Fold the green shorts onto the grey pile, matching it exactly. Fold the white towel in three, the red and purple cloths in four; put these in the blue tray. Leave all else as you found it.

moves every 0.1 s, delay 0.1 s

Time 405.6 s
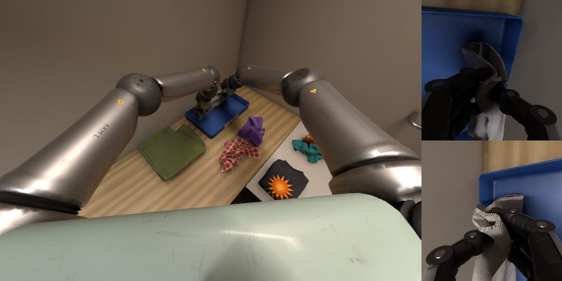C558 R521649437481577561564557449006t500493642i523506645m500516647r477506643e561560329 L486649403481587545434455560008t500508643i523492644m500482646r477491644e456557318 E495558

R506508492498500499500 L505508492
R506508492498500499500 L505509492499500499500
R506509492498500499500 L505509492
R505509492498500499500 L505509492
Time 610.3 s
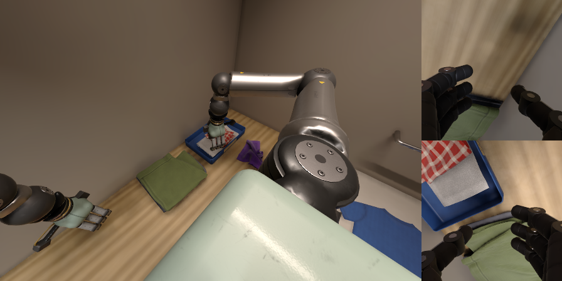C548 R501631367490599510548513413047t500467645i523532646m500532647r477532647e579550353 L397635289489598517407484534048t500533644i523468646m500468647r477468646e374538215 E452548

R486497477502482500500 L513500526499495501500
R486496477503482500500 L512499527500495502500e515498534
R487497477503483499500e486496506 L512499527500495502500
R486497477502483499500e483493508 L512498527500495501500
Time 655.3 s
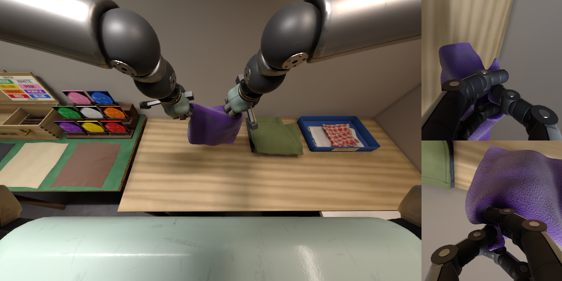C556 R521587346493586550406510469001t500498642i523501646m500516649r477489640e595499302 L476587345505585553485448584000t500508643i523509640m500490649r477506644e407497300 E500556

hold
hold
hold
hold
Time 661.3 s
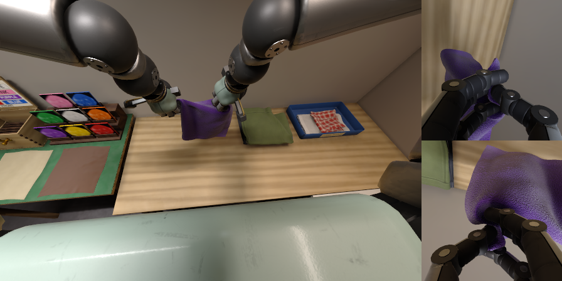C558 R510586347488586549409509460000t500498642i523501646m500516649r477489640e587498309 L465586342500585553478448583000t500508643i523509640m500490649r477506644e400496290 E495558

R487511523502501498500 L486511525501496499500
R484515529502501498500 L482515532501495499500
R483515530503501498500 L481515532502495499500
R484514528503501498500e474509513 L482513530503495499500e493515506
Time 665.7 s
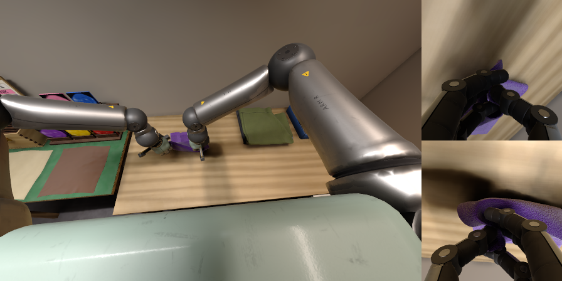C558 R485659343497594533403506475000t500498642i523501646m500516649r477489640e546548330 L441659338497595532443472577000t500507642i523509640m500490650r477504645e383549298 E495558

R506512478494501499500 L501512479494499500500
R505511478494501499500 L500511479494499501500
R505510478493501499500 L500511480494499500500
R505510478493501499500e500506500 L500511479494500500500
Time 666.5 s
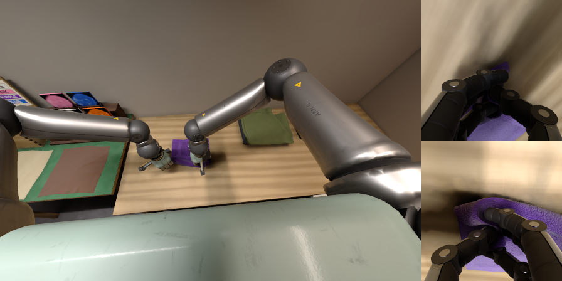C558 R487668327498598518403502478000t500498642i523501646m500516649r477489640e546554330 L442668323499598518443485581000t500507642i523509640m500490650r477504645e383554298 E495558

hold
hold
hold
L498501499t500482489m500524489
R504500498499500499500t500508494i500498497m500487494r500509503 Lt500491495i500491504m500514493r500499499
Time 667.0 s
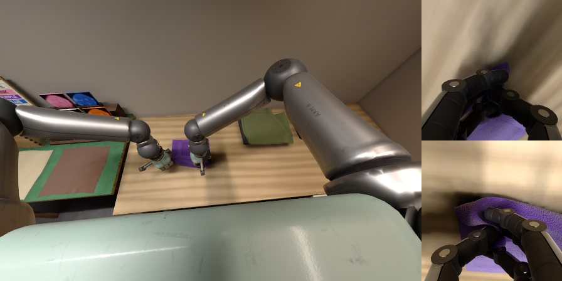C558 R487668327498598517403502478000t500498642i523501646m500516649r477489640e546554330 L442668323499599517443485581000t500507642i523509640m500490650r477504645e384554298 E495558

R504500497t500487501i500515500m500503497r500528506 L498501498499499500500t500510501i500475506m500494497r500486501
R504500497498499499500t500471503i500528501m500513498r500540506 L498501498t500524503i500462506m500480498r500473502
Rt500470503i500526500m500515498r500535504 L498501498499499501500t500527503m500481497r500475501
R501499498499500500500t500476502i500520500r500523501 L500501498499500501500m500483498r500480500
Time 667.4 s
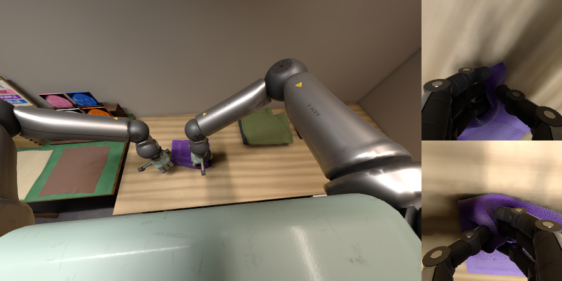C558 R488668326499599515403503477029t500479644i523523647m500525646r477522647e547554330 L441668322499599515442487580029t500523644i523478647m500476647r477483647e383554298 E495558

R501499498499500500500t500488501i500509500m500506500r500510500 L501500498498500500500t500510501i500491500m500492499r500486500
R501499498498500500500t500495500i500503500r500503500 L500500497t500504500m500497500
R501499498t500499500 L500500497499500500500t500501500
R501499497499500500500 L500500497499500500500
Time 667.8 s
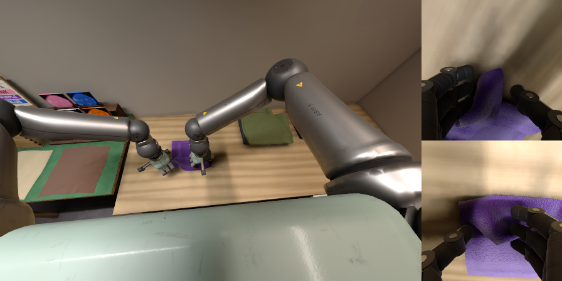C558 R488668326499599513403502477046t500467645i523531647m500531646r477531646e547554330 L441668321499599513442488581046t500533645i523469647m500469646r477470646e383554298 E495558

R502499497499500500500 L500499498r500499500
R502499498498500500500 L500499498499500500500
R502499498 L500499498
R501500498499500500500 L500499498499500500500
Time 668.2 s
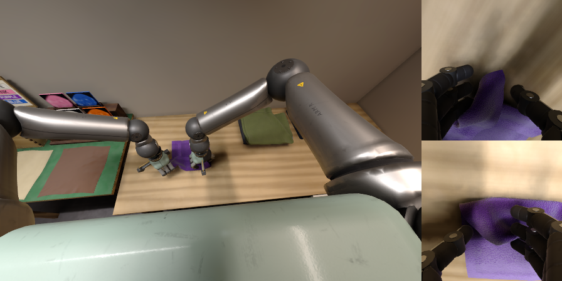C558 R488668325499599511403502477046t500467645i523531646m500531646r477531646e548554330 L441668321499599512442490581046t500533645i523469647m500469646r477469646e383554298 E495558

R501500498
hold
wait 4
R502499500 L502499499
hold
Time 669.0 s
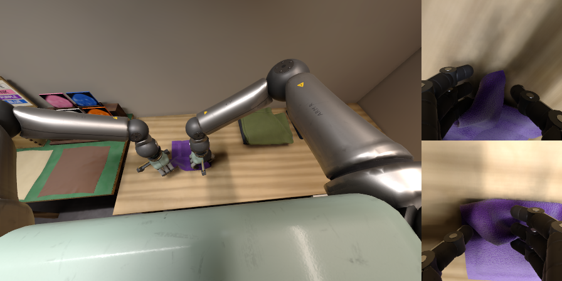C558 R488668325499599510403502477046t500467645i523531646m500531646r477531646e548554330 L441668321499599511442490581046t500533645i523469647m500469646r477469646e383554298 E495558

L502498499
R501500499
L501499499
R501499499 L501499499
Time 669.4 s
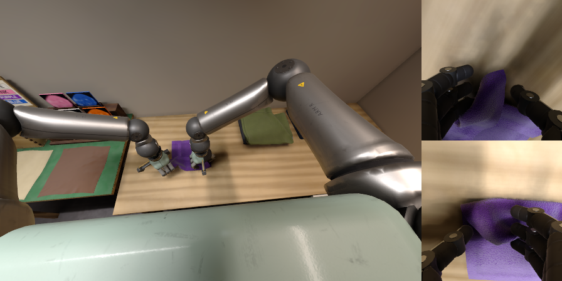C558 R489668325499599510403502477046t500467645i523531646m500531646r477531646e548554330 L441668321499599511442490581046t500533645i523469647m500469646r477469646e383554298 E495558

R501494498499499500500 L500494497499500501500e503494503
R502488497 L499489495498501501500
R502486496499499500500 L499487495498502500500
R501486496498499499500 L499487495498502500500
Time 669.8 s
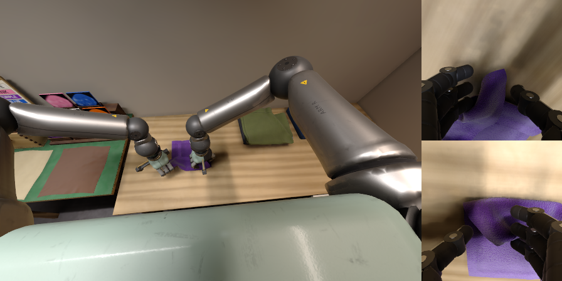C558 R489664324499600509403502476046t500467645i523531646m500531646r477531646e549552330 L440665319499600509443492582046t500533645i523469647m500469646r477469646e382551298 E495558

R500486496498498499500 L498487495498502500500
R502487497499497500500 L498487496498502500500
R505486500500493500500 L497486499499503500500
R509486503500487499500 L496486503500505501500
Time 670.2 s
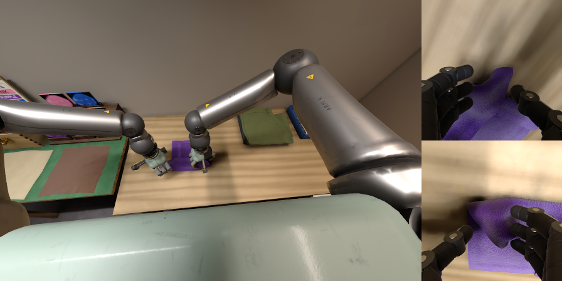C558 R490659323500600507405502470046t500467645i523531646m500531646r477531646e551547330 L439659318499600507446494584046t500533645i523469647m500469646r477469646e381547296 E495558

R510486504500484499500 L495487506501506501500
R510486504500483499500e508483500 L494487506501506501500
R510485505501483498500e505481499 L494487505500506501500
R511485505501484498500 L494487505500506501500
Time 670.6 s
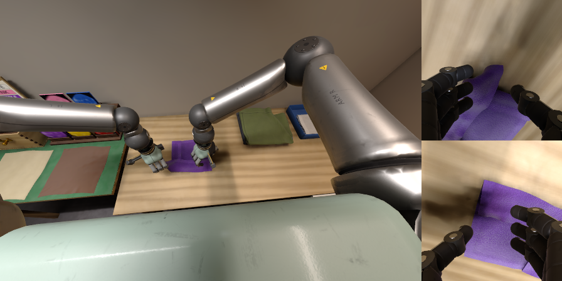C558 R494653325500600508415504447046t500467645i523531646m500531646r477531647e554541330 L436654321499600508454493589046t500533645i523469647m500469646r477469646e379544294 E495558

R510486504501484499500 L494487505501506500500
R510485505501484499500 L495486505501506500500
R510486505500484498500 L495487505501506501500
R510486505500484498500 L494487505500506501500
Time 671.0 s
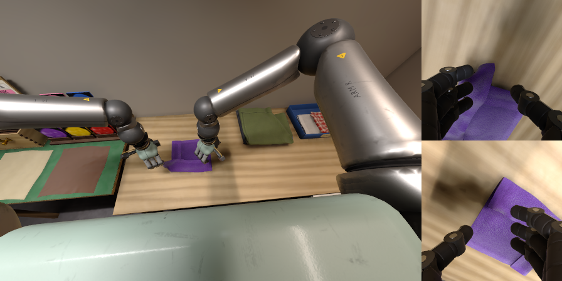C558 R498647328500600509431507428046t500467645i523531646m500531646r477531647e558534330 L434648323499600509463491592046t500533645i523469647m500469646r477469646e376540291 E495558

R511486505501484499500 L494487505500505501500
R510486504501484499500 L494487505501505501500
R510486504500483499500 L495487505501506501500e498490496
R510487504500484498500e508485496 L495487505501506501500
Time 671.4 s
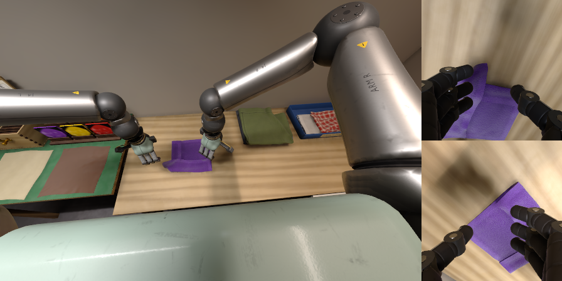C558 R502641330499600510451508413046t500467645i523531646m500531646r477531647e563528328 L431643326499600510471490595046t500533645i523469647m500469646r477469646e375536289 E495558

R507491502501491499500 L497492502
L500497500500501500500
R501499500500500500500
R500500500
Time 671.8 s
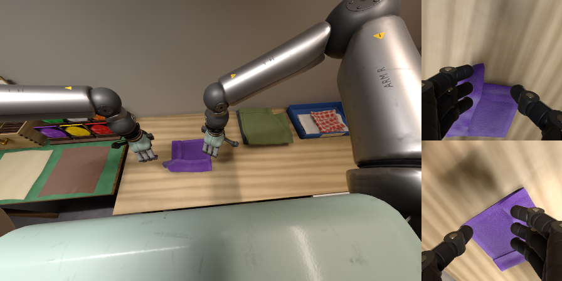C558 R503638331500599510458509410046t500467645i523531646m500531646r477531647e564525328 L430641327499599510474490596046t500533645i523469647m500469646r477469646e374535288 E495558

hold
hold
hold
R495504508496501502500t500503500i500497500m500497500r500497500 L512503499496494499500t500496500i500504500m500503500r500503500
R488509518492502503500t500505500i500495500m500495500r500495500 L523508499493488497500t500495500i500505500m500505500r500505500
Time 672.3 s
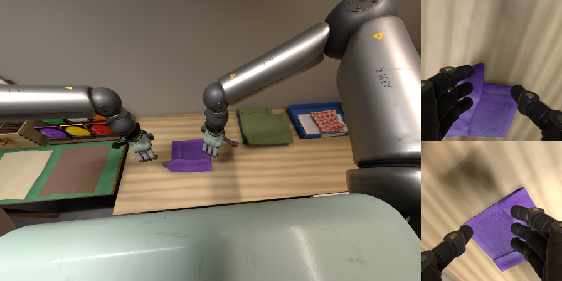C558 R503639331499600510458509410046t500467645i523531646m500531646r477531647e564526328 L430641327499600509473491596046t500533645i523469647m500469646r477469646e376535290 E495558

R486511523491503503500 L529510500492486496500t500495500i500505500
R485511522491503503500t500505500i500495500m500495500r500496500 L528509501492486496500t500498500i500501500m500501500r500501500
R484511521491502504500t500506499m500497500 L527509499492486496500t500494499i500503500m500503500r500503500
R485510521491502504500t500501500i500499500m500499500r500499500 L527509498492485496500t500499500i500501500m500501500r500501500
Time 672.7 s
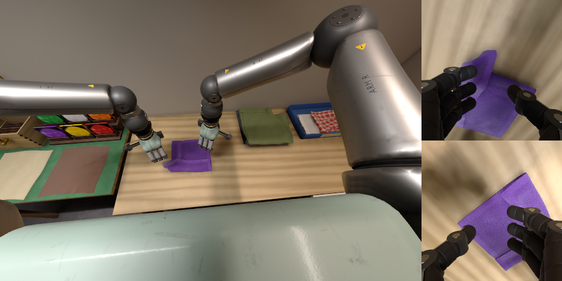C558 R496644341495600495454494411036t500472645i523526646m500526646r477526646e560533329 L442646327504600497453504588038t500528645i523474647m500473646r477473646e383540298 E495558

R486510521491503503500t500503500i500499500m500499500r500498500 L527509498491485496500t500497500i500502500
R485511520491503503500t500500501r500499500 L527509499492486496500t500492498i500505499m500504499r500504499e517510514
R482514515493503504500 L526511499494486496500t500499500i500501500m500501500r500501500e512512511
R479515508495503504500t500499500 L524513499496486495500t500501500
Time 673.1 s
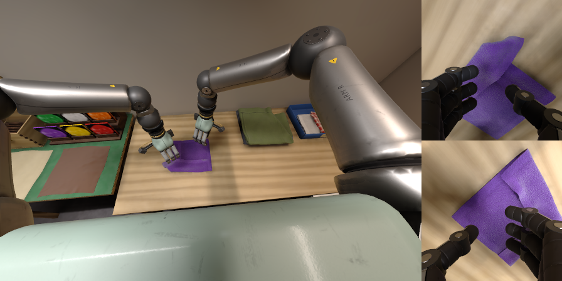C558 R489649350490598482451479415032t500474645i523525646m500525646r477524646e552542330 L454651326511598487436517575030t500523644i523477646m500476646r477476646e390545303 E495558

R478516504496503503500 L523515498497486495500
R477515504496503503500 L523514498497486495500
R478516504496503503500 L522515498497486495500i500499500
R479517505495503504500 L522515498497485495500
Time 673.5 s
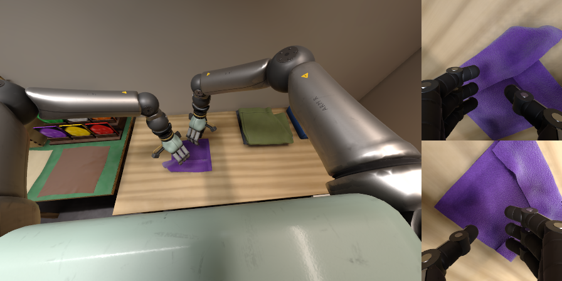C558 R479656352484596475449471419033t500474645i523524646m500524646r477524646e542550329 L464657326521596485423526558032t500525644i523476646m500475646r477476646e392553305 E495558

R479517505495503504500 L523515498496485495500
R480516505496502503500 L522514498497487496500
R487512502498501502500 L514511498499492498500
R494508499 L506509498500497499500
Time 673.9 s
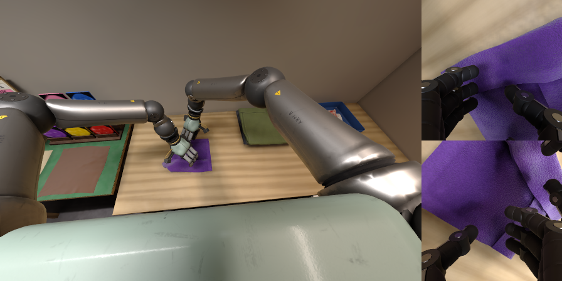C558 R469663354479593469447462424033t500474645i523524646m500524646r477524646e530560325 L473663326530594485415534540032t500525644i523476646m500475646r477476646e394561305 E495558

R499507499 L502508499
R500508499 L502508499
R499508499 L501508499
R499507498 L501507499
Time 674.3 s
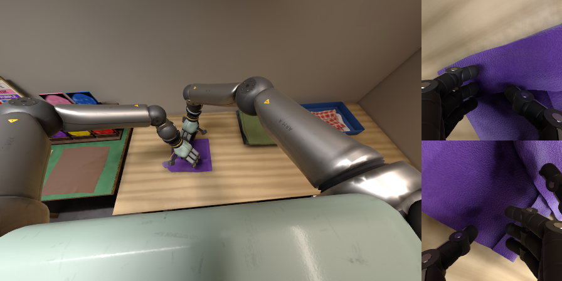C558 R468667355479593469447462424033t500474645i523524646m500524646r477524646e527563324 L474667326531594485415534539032t500525644i523476646m500475646r477476646e394563305 E495558

R500504498 L501504499
hold
hold
hold
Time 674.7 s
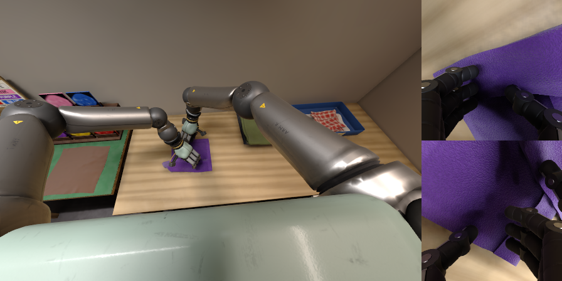C558 R468669355479593469447462424033t500474645i523524646m500524646r477524646e527564323 L474669326531594486415534539032t500525644i523476646m500475646r477476646e395564305 E495558

hold
R501499498
hold
R502499497
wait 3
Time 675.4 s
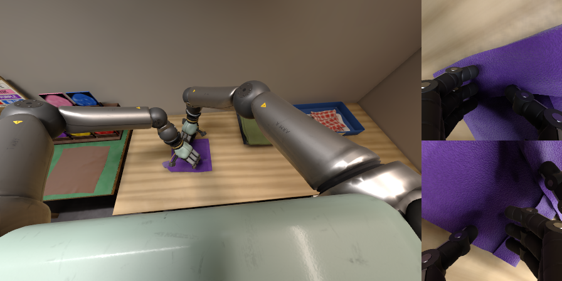C558 R468669354479593469447462424033t500474645i523524646m500524646r477524646e527564323 L474669326531594486415534539032t500525644i523476646m500475646r477476646e395564305 E495558

hold
R501500498
R501502498
R500502497
R500502497
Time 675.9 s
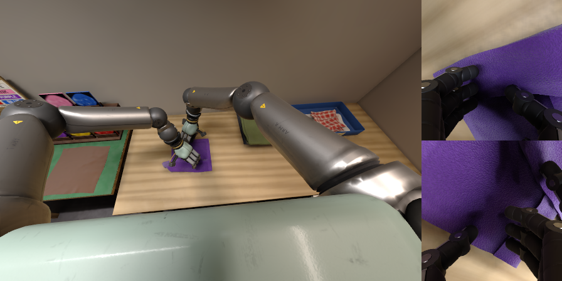C558 R467670354479593469447462424033t500474645i523524646m500524646r477524646e527565323 L474669326531594486415534539032t500525644i523476646m500475646r477476646e395564305 E495558

R501502497
R501502497
R501502497
hold
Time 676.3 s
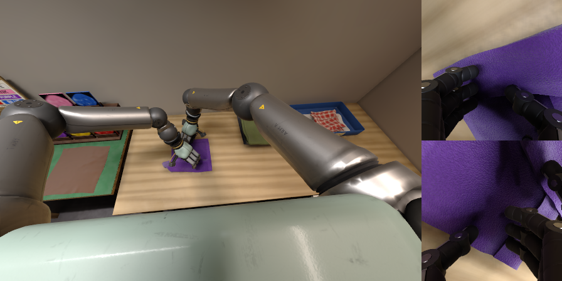C558 R467671354479593469447463424032t500475644i523524646m500524646r477524646e526565323 L474669326531594486415534539032t500525644i523476646m500475646r477476646e395564305 E495558

hold
hold
Rt500498501
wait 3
R501502497t500497501
L501500499
hold
Rt500496502 L501501500
hold
L501500499
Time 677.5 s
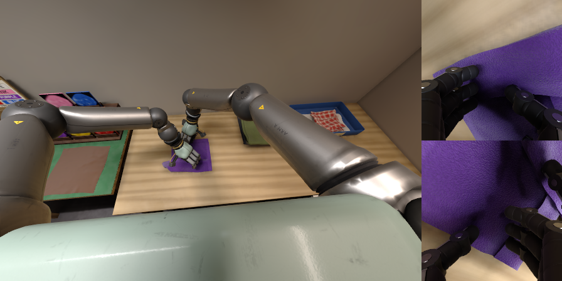C558 R467671354479593470447463424032t500475645i523524646m500524646r477524646e526565323 L474669326531594486415534539032t500525644i523476646m500475646r477476646e395564305 E495558

hold
L501500499
R501501497t500495501
L501501499
hold
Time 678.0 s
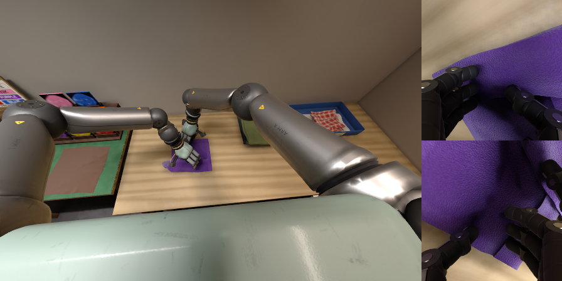C558 R467671354479593470447463424032t500475645i523524646m500524646r477524646e526565323 L474670326531594486415534539032t500525644i523476646m500475646r477476646e395565305 E495558

Rt500495501
hold
Lt500501501
hold
Lt500501501
L501500497
Rt500495501 L502500493t500501500
L502500490t500501500
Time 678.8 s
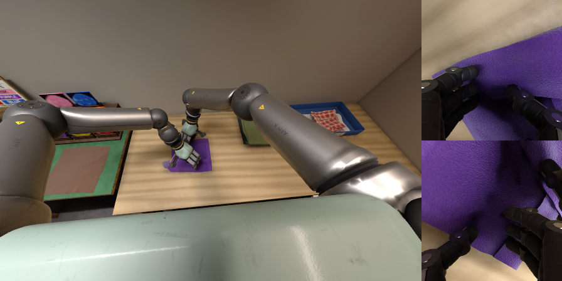C558 R467671354479593469447463424033t500474645i523524646m500524646r477524646e526565323 L474670325531594486415534539033t500526645i523476646m500475646r477476646e395565305 E495558

L502500489
L501500488
L501499488
L502499489
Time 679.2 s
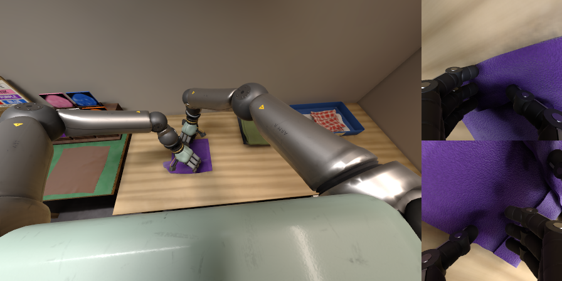C558 R467671354479593469447463424033t500474645i523524646m500524646r477524646e526565323 L474670320531594486415534539034t500527645i523476646m500475646r477476646e393565304 E495558

L502499490
L502499489
L502499489
L502499489
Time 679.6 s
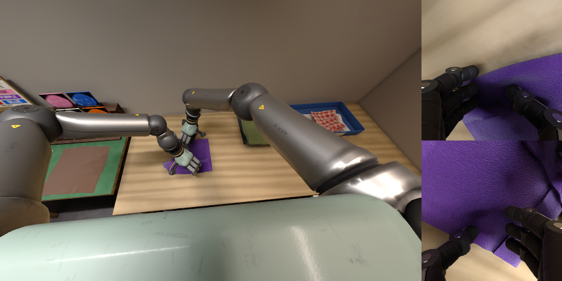C558 R467671354479593469447463424033t500474645i523524646m500524646r477524646e526565323 L475670316531594486415534539034t500527645i523476646m500475646r477476646e392566303 E495558

L501499490
L502499489
L502500489t500499499
L502500489
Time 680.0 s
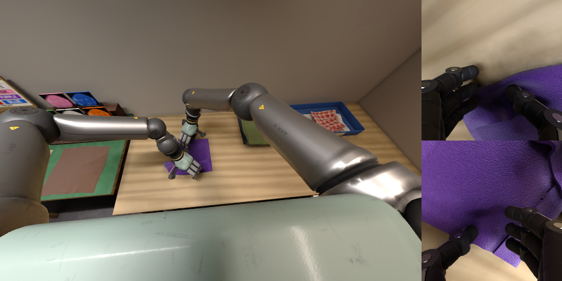C558 R467671354479593469447463424033t500474645i523524646m500524646r477524646e526565323 L475669311531594486415534539034t500527645i523476646m500475646r477476646e391567302 E495558

L502500489t500499500
Rt500494501 L502500489
L502500489
L502500492
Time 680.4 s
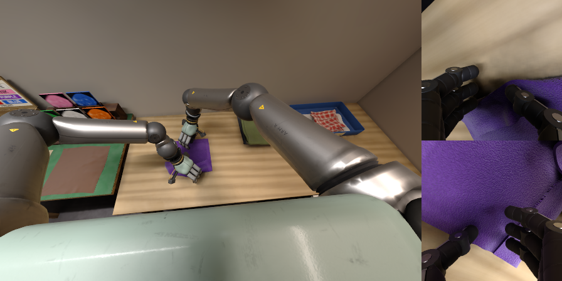C558 R467671354479593469447463424033t500474645i523524646m500524646r477524646e526565323 L476670307531594486415534539033t500526645i523476646m500475646r477476646e390568301 E495558

Rt500495502
R501502498t500495502
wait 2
R505498498 L504492501
R509493499 L508485503
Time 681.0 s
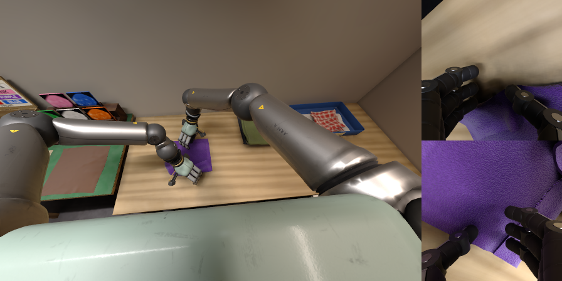C558 R467670354479593470447463424033t500474645i523524646m500524646r477524646e527565323 L476670306531594486415534539033t500526645i523476646m500475646r477476646e390568301 E495558

R512490501 L510482504500499500500
R513489501500501500500t500498500 L511483504
R515492500t500502499 L514489509500498500500
R517497499t500504498 L517495515500498500500
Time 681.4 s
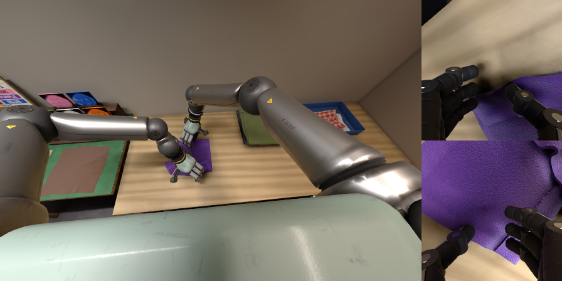C558 R472667355479593469447463424037t500469646i523524646m500524646r477524646e534561326 L480663308531594486414534538033t500526645i523476646m500475646r477476646e393565303 E495558

R518499500 L519498519500498500500
R519499500t500503499 L520499520500498500500
R519499500 L520499519500498500500e522499512
R519499499 L520499518500497500500e521498511
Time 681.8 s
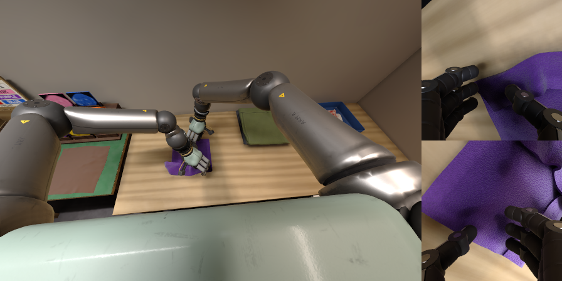C558 R479667355478593470447463424034t500473645i523524646m500524646r477524646e541560328 L488662316532594487413535535033t500526645i523476646m500475646r477476646e401565308 E495558

R518500499 L519499519501497500500
R517500499 L518499517501498500500
R511502499 L513502512
R504505499 L507506506
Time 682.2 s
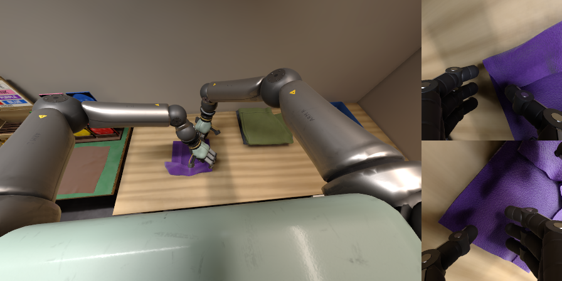C558 R486667355478593470447463424033t500473645i523524646m500524646r477524646e547559329 L496662325532594488412534532033t500526645i523476646m500475646r477476646e409565312 E495558

R500507498 L503508504
R499506498 L502508503
R500504499 L502508502
R501503499 L502509500
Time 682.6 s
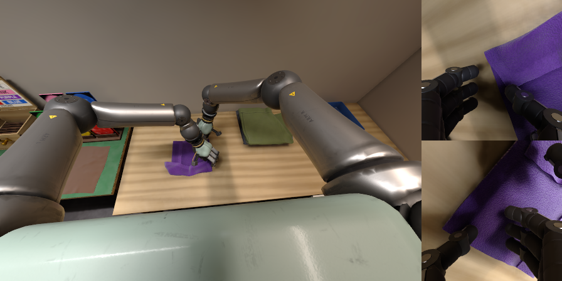C558 R486670355478593469447463424033t500474645i523524646m500524646r477524646e546561328 L498666327532594488412534532033t500526645i523476646m500475646r477476646e411568312 E495558

L501509499
R501501498 L500508498
R500501498 L499505499
hold
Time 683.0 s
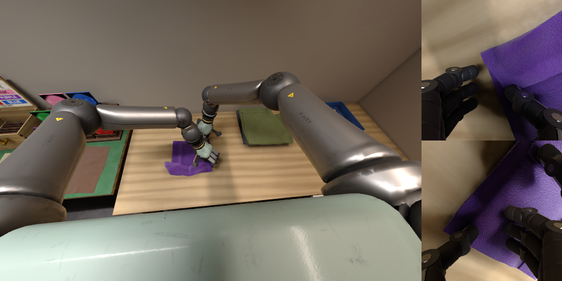C558 R486671356478593470447463424032t500475644i523524646m500524646r477524646e546562328 L498670327532594488412534532033t500526645i523476646m500475646r477476646e412570312 E495558

R500501498
Rt500498501 Lt500501500
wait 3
Rt500497501
Lt500501500
hold
hold
Rt500496502 Lt500501500
R500502498
R500503497
hold
Rt500495501
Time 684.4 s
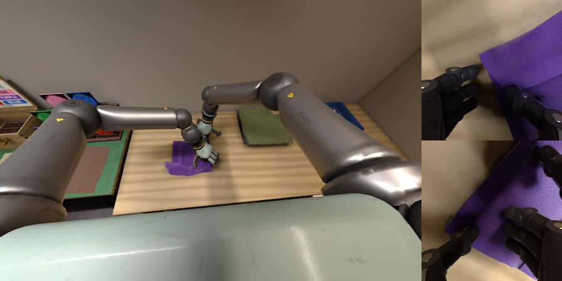C558 R486671356479593470447463424032t500475645i523524646m500524646r477524646e545562329 L497670327532594488412534533033t500526645i523476646m500475646r477476646e412570312 E495558

hold
hold
Rt500494502
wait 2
Rt500494502
L500500500
Rt500493501 L500501499
L500502499
hold
Rt500493502 L501501499
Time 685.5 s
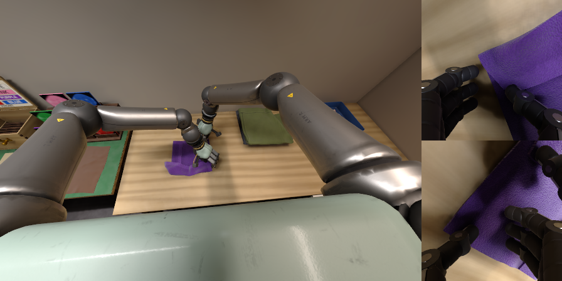C558 R486671356479593470447463424032t500474645i523524646m500524646r477524646e545562329 L497670327532594488412534533033t500526645i523476646m500475646r477476646e412570312 E495558

Lt500501501
hold
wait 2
L501501496
Rt500493502 L502501492
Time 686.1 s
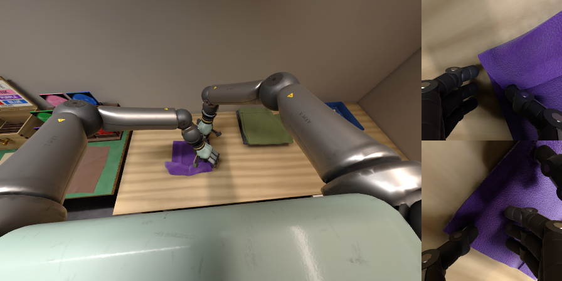C558 R486671356479593470447463424033t500474645i523524646m500524646r477524646e545562329 L498671327532594488412534533033t500526645i523476646m500475646r477476646e412570312 E495558

L502500488
L502500486
L502500486
L502500486
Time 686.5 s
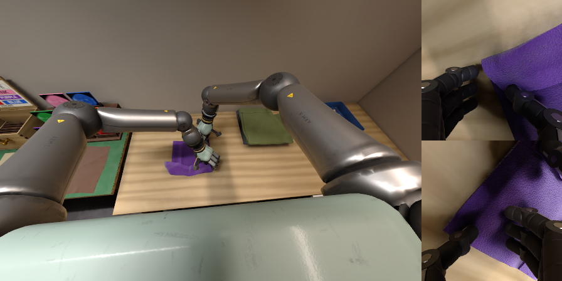C558 R486671356479593470447463424033t500474645i523524646m500524646r477524646e545562329 L498670323532594489412534533033t500526645i523476646m500475646r477476646e411571311 E495558

L502500486
L502499486
L502499486
Rt500492502 L502500487
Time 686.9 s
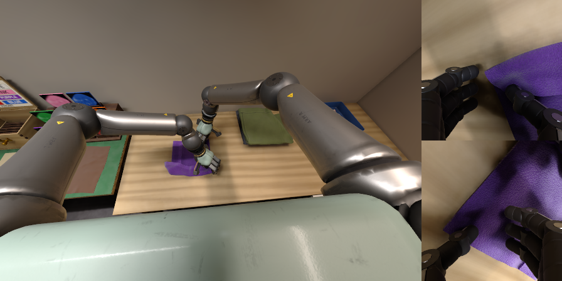C558 R486671356479593470447463424033t500474645i523524646m500524646r477524646e545562329 L499670317532594488412534533033t500527645i523476646m500475646r477476646e410572311 E495558

L502500488t500500499
L502499487
L502499487
L503499487
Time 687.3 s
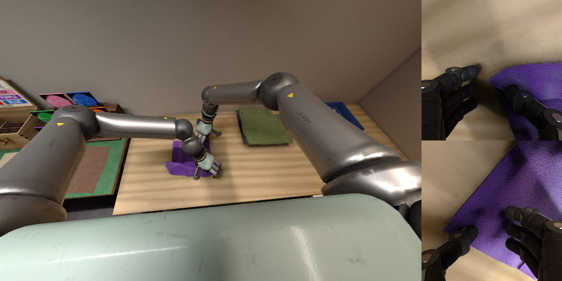C558 R486671356479593470447463424033t500474645i523524646m500524646r477524646e545562329 L500670312532594488412534533033t500526645i523476646m500475646r477476646e409573310 E495558

L502500488
L503501488
L503501488
L503501487
